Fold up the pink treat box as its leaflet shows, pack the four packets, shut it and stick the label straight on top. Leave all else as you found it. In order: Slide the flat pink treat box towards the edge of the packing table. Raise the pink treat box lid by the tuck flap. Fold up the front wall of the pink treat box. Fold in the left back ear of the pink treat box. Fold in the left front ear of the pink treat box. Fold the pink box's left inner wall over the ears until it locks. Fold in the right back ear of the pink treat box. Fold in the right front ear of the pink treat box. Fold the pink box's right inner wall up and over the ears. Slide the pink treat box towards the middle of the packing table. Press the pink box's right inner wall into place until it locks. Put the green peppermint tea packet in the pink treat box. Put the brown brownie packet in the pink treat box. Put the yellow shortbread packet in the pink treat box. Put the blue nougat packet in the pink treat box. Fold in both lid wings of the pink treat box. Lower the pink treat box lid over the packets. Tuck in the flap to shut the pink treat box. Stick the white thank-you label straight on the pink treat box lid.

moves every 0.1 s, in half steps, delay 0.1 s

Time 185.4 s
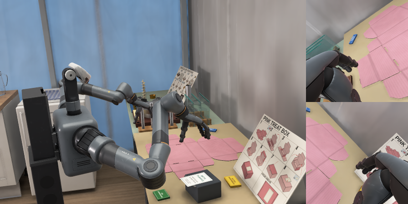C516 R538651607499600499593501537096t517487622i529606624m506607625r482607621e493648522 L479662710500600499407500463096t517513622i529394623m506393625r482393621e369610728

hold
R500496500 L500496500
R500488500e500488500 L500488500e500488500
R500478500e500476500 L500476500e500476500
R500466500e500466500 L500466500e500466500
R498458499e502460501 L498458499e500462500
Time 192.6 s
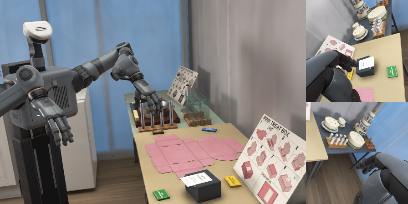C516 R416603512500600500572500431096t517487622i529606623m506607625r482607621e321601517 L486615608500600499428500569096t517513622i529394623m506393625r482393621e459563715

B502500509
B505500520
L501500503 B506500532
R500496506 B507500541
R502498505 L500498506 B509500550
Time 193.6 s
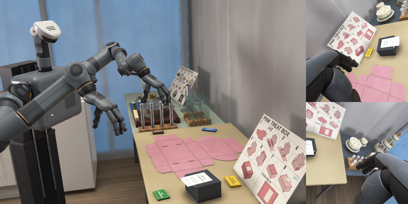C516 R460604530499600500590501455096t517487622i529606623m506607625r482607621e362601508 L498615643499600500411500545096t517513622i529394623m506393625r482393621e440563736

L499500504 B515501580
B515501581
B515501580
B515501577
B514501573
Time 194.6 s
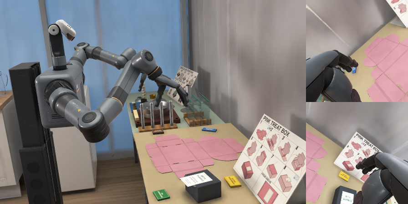C516 R516604593499600500600501508096t517487622i529606623m506607625r482607621e444601524 L490615709500600499400500492096t517513622i529394623m506393625r482393621e391563759

B505500526
L499500497 B503500516
R500500496 L500500496 B501500507
hold
R499500497
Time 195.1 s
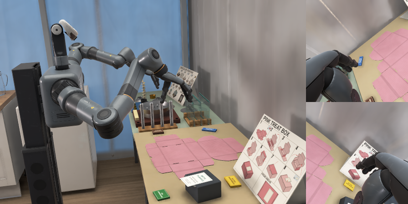C516 R520604603499600500599501515096t517487622i529606623m506607625r482607621e456601531 L486615717500600499401500485096t517513622i529394623m506393625r482393621e383563760

hold
hold
hold
hold
L500498506500498500500
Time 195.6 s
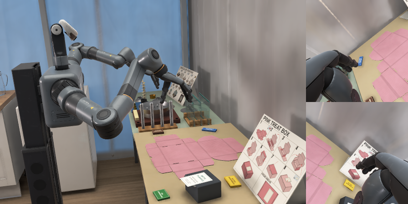C516 R520604603499600500599501515096t517487622i529606623m506607625r482607621e456601531 L486615717500600499401500485096t517513622i529394623m506393625r482393621e383563760

L502494518501494498500
L505490532501492496500
L507488545502488494500
L505486555502484494500e485526507
L503486565502482494500e485532507
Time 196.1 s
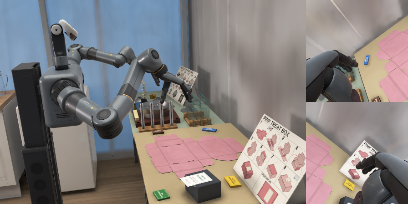C516 R520604603499600500599501515096t517487622i529606623m506607625r482607621e456601531 L487613725503600501403503477096t517513622i529394623m506393625r482393621e380565761

L505486572502480494500e485534507
L502492575501478496500e486538508
L502496575500478496500e490552509
L502502573497478497500e499558508
L505512568496478499500e504560508
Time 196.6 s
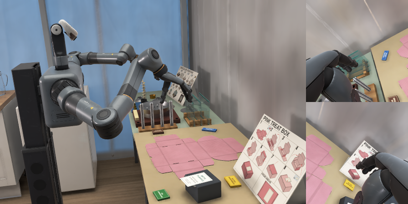C516 R520604603499600500599501515096t517487622i529606623m506607625r482607621e456601531 L488611745507600501409507459096t517513622i529394623m506393625r482393621e376576763

L508520559494480500500e515566506
Re500498500 L514530544492482504500e526570505
L520536527492486505500e538570501
L528542510493490506500e550566497
L538544491493494508500e560566493
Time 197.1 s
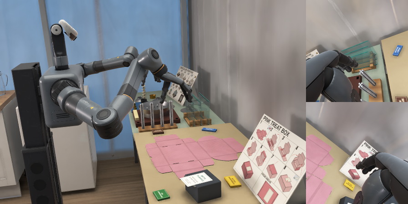C516 R520604603499600500599501515096t517487622i529606623m506607625r482607621e456601531 L492618757505600495417501444096t517513622i529394623m506393625r482393621e382594764

L545542472495498509500e571560488
L552538453497504509500e579552483
L557532438500508511500e589540478
L560522426504510512500e593530473
L557514417507512511500e594522467
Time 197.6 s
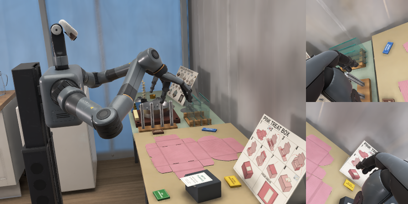C516 R520604603499600500599501515096t517487622i529606623m506607625r482607621e456601531 L507629744493600493416490447096t517513622i529394623m506393625r482393621e407610759

L553506411509514510500e591514463
L549498409512514507500
L544490412515514506500
L538484416518514504500
L531482424518514504500
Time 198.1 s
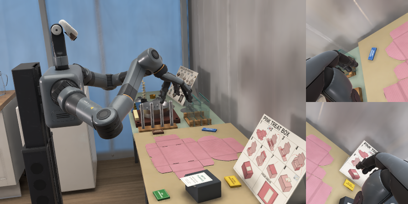C516 R520604603499600500599501515096t517487622i529606623m506607625r482607621e456601531 L519628723486599505411489456096t517513622i529394623m506393625r482393621e427612751

L524480430516512502500
L518480441515510501500
L514484452513508500500e535482475
L511486464511506500500e526482482
L507488475507504498500
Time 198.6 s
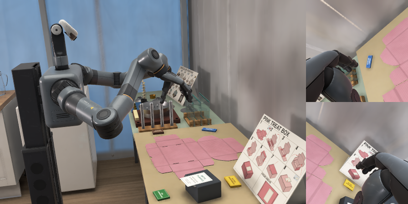C516 R520604603499600500599501515096t517487622i529606623m506607625r482607621e456601531 L524623707485597521407493463096t517513622i529394623m506393625r482393621e441607741

L503494486
hold
L500500500500500500500
hold
hold
R506524502498500499500 L497514503
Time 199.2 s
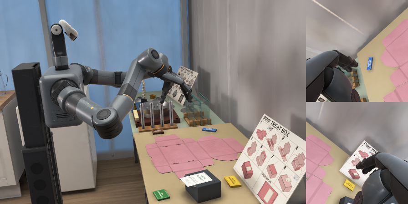C516 R520604603499600500599501515096t517487622i529606623m506607625r482607621e456601531 L525622704486596524407495464096t517513622i529394623m506393625r482393621e444606739

R514550507496502500500 L495532509
R520578514491502501500 L494554515
R525596518489502500500 L493568519
R528604517489502500500 L490578520
R528604517489502500500 L489580519
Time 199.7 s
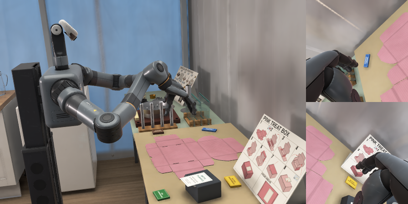C516 R525622606498600493599502513096t517487622i529606623m506607625r482607621e456606532 L524635707485596524407495464096t517513622i529394623m506393625r482393621e440610741

R528604517490502498500 L489580519e469522514
R528604517490502498500 L490580520
R528606517491502501500 L490580520
R528606517491502501500 L490580520
R528604517490502498500 L490580520
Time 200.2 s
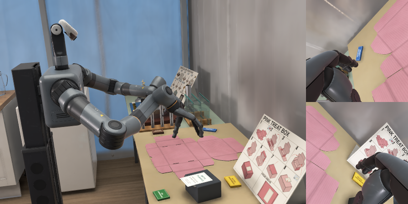C516 R532651610497599483599504511096t517487622i529606623m506607625r482607621e458616539 L521657713485596524407495464096t517513622i529394623m506393625r482393621e431618744

R526604516490502498500e511528538 L490580520
R526604516489502500500 L489576519500502500500
R528600517491502501500 L489572517
R523584513494502500500 L493558514e489510500
R516560508494500498500 L497540509
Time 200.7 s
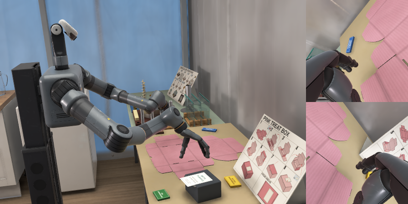C516 R540679615496596474599506509096t517487622i529606623m506607625r482607621e461624551 L518678718485596524407494465096t517513622i529394623m506393625r482393621e425624745

R509530503 L498518506
R502508501
hold
hold
R502516501 L500516500
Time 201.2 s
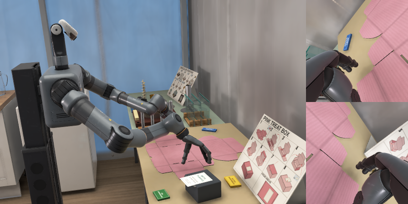C516 R541685615498596472599505509096t517487622i529606623m506607625r482607621e461627555 L518682719486596524407495465096t517513622i529394623m506393625r482393621e424624745

R501532503 L500532500
R501538503 L500536500
R502534501 L501532498
R500528500 L501526498
R500520500 L500520500
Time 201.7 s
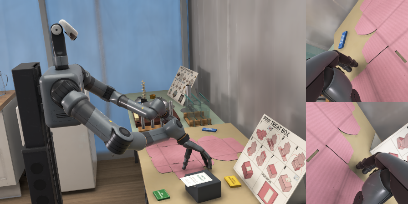C516 R542693616497596472599505509096t517487622i529606623m506607625r482607621e460629558 L518690719485596524407494465096t517513622i529394623m506393625r482393621e424627743

R500510500 L500512500
R498508499
hold
hold
hold
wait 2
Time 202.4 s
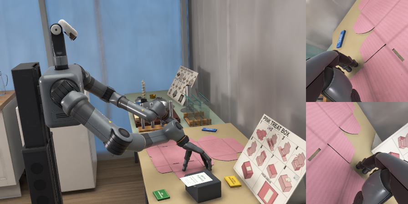C516 R542694616499596473600504509096t517487622i529606623m506607625r482607621e460630558 L518691719486596524407495465096t517513622i529394623m506393625r482393621e424628742

L502500501
hold
hold
L502506501
R500506500499500504500 L502508501
hold
hold
L500502500
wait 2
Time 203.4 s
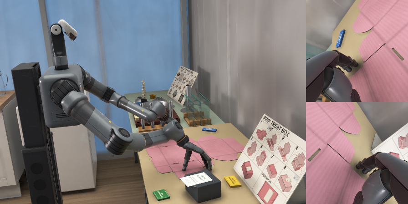C516 R542694616499596472600504508096t517487622i529606623m506607625r482607621e460630558 L518692719486596524407495465096t517513622i529394623m506393625r482393621e424628742

hold
Ri500499500 L502504501
L502508501
hold
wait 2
L503506499
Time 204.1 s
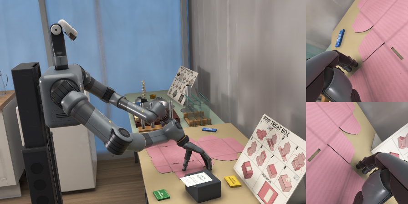C516 R542694616499596472600504509096t517487622i529607623m506607625r482607621e460630558 L518693719486596524407495465096t517513622i529394623m506393625r482393621e423629742

L503510499
hold
hold
R488504498i500498501e499496491 L490508498
R475504493i500497501e494496481 L481508495
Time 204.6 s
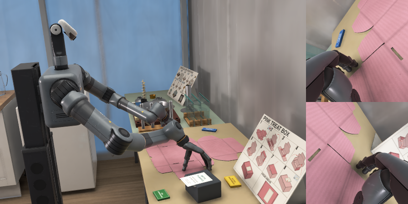C516 R541694616499596472600504509096t517487622i529607623m506607625r482607621e460630558 L518694719487596524407496464096t517513622i529393623m506393625r482393621e423629741

R464502489 L471508491
R454502485499502502500i499494501 L466506489
R444502479499504502500i499494502 L455506483500502504500i500504502
R434502476499504504500i499493502 L446506480500504504500i499505502e475498516
R431504474499504504500i499493502 L442506478499504504500i499506502e470496519
